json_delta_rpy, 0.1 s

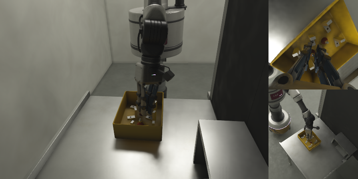R 708 2 39, 18 -12 -98, 56 -80 20, 16. Camera 1256 72 433, -85 -16 -50, -16 99 -6

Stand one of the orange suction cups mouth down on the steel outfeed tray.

{"arm": {"grip": 0.07}}
